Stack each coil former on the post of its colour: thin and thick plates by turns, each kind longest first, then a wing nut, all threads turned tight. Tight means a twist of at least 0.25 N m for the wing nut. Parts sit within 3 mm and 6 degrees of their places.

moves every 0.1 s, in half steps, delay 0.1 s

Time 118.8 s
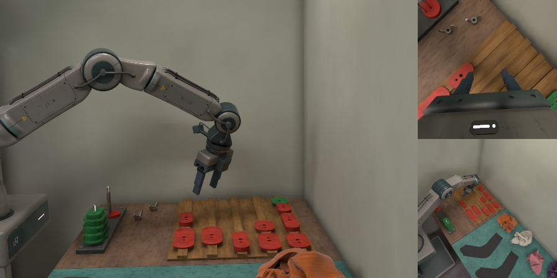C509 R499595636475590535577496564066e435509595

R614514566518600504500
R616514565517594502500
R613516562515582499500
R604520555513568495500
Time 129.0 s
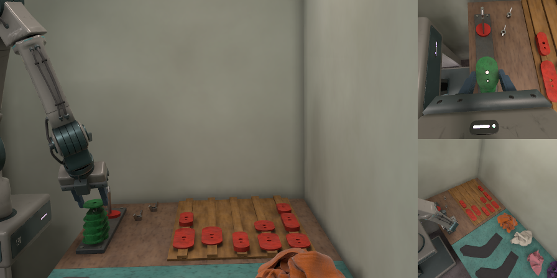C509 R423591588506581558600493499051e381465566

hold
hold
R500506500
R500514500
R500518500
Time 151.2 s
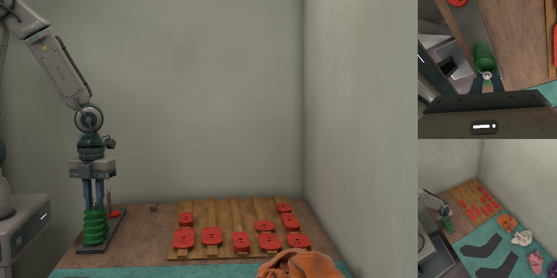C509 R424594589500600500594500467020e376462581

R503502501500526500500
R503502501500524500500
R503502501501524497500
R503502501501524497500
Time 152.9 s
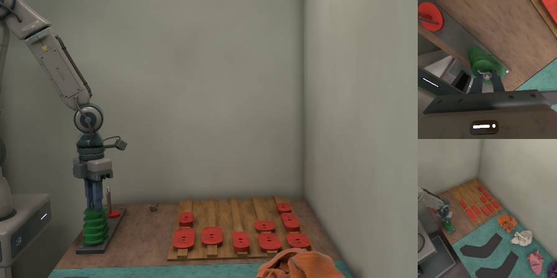C509 R424594589500600500571500430020e376462582

hold
hold
hold
hold
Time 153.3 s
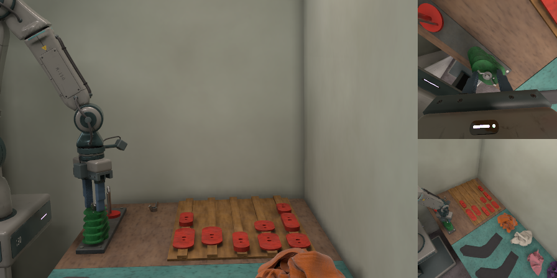C509 R424594589500600500570500429042e376462582

R500494500
R500482500
R506462499
R517444498
R546450493500492500500
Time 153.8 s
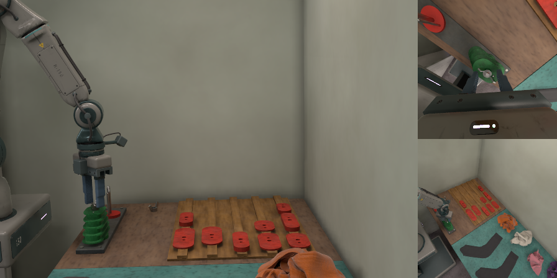C509 R425588589500600500570500429042e369460583

R586476486500480500518
R610510482501466502500
R615534482500454500500
R609550483499446498500
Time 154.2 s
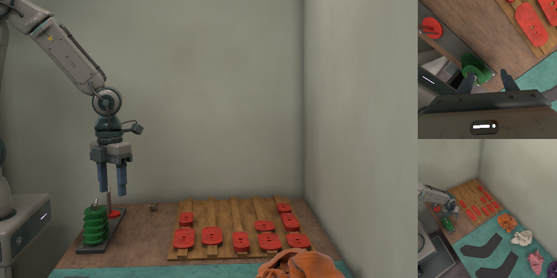C509 R442585586499600500581501442060e385464580

R605560485501440497500
R602562487502442499500
R597560487500448500500e598562466
R588554487499458498500
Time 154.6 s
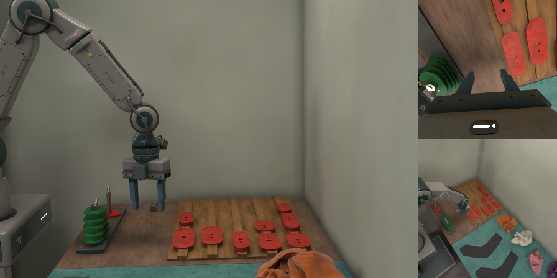C509 R464597582499600500598501479060e407476574

R578546488501472497500
R561534490501484497500
R540522494
R521510498
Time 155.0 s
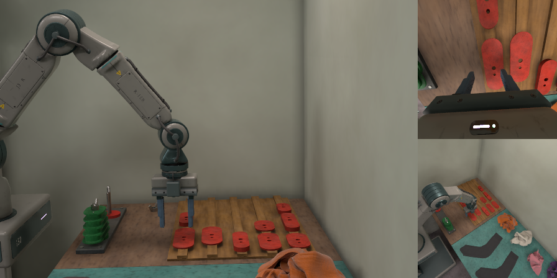C509 R479605580500600500600500497060e418485571

hold
R500500500500500500500
hold
hold
hold
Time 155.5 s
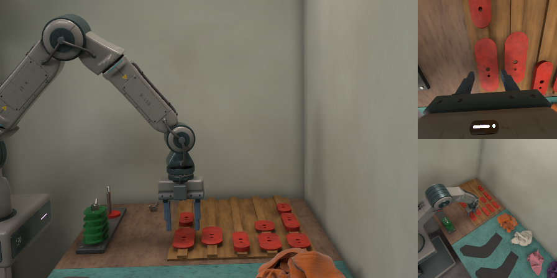C509 R480606579500600500600500497060e419486571

hold
R501506502
R501512502500498500500
R503522501
R503528501500498500500
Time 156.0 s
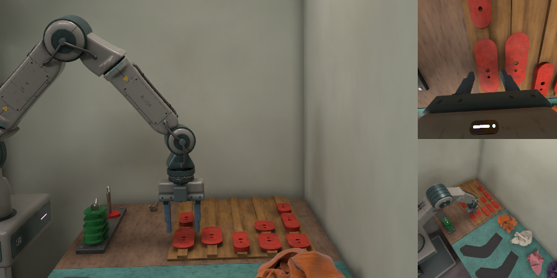C509 R480609580500600500600500498060e420487571

R503526501
R500518500
R500508500
hold
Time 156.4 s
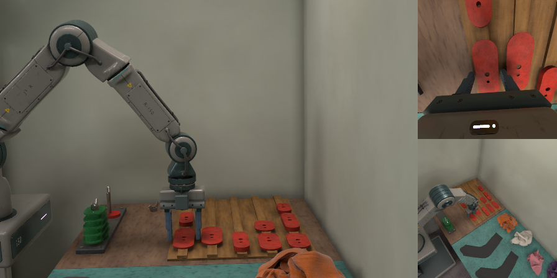C509 R481613580500600500600500498060e422489571

hold
R500500500500500500482
hold
hold
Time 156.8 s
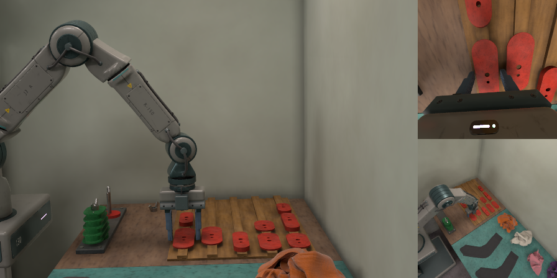C509 R481613580500600500600500498051e422489571

hold
R500498500
R500490500
R498478501
R495460507
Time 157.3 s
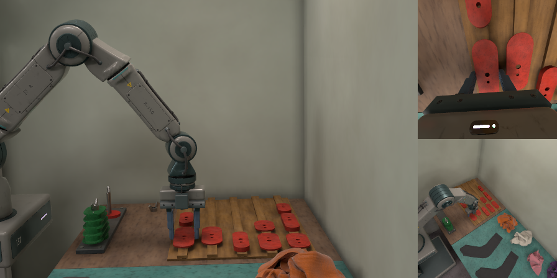C509 R481611580500600500600500498052e421488571

R489446517
R477442537
R463446558
R453456577e458464532
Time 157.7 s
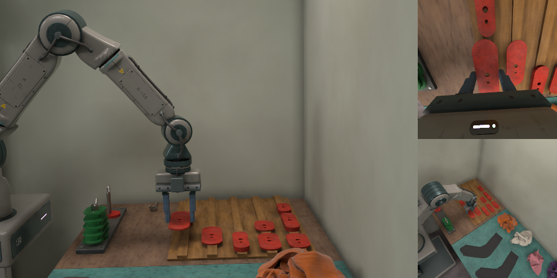C509 R476600587500600500600500498052e414481575

R447466587
R443472592
R441472597500502500500
R441474597
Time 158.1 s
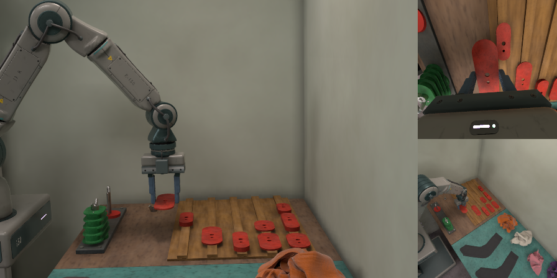C509 R465593606500600500600500498052e405474584

R440474596
R441476593
R443476589
R453482577501502502500
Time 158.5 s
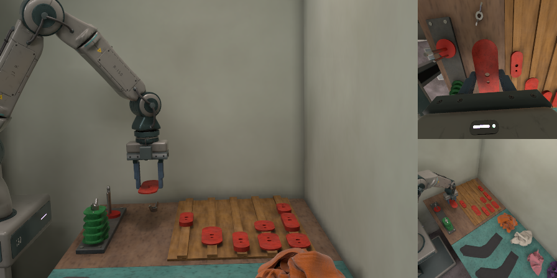C509 R453588626501600500600499497052e397470592

R461488564
R475496543e497498511
R485498526e500500504
R492500511
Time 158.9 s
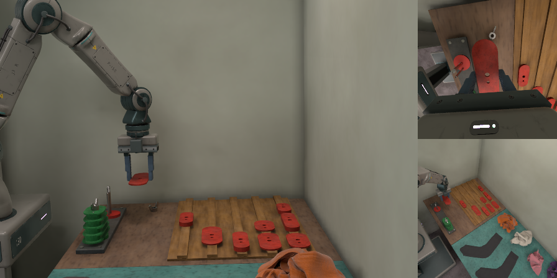C509 R447587636500600500600500496052e396470595

hold
hold
hold
hold
hold
